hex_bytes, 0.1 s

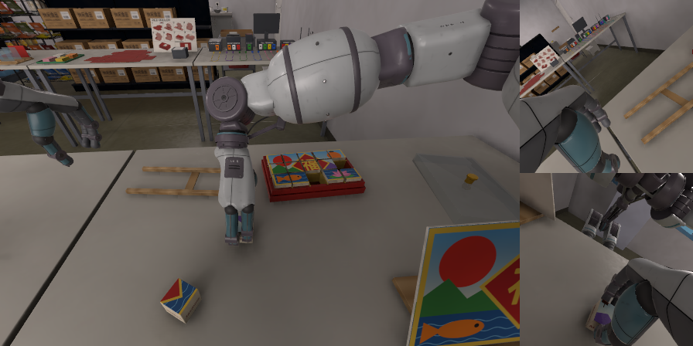R -35 386 297, 0 100 0, -3 0 -100, 41, tips 22 25 154, 30 86 155, 6 87 155. L -422 277 427, 0 100 0, -16 0 -99, 52, tips 21 -21 153, 30 -94 155, 5 -94 155. Base. Camera 431, 0 63 77, 100 0 0

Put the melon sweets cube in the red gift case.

8008017E4800800800CA080C8357E58007E87F08008008008008008008008008008EF800800800800800800800800800800800800
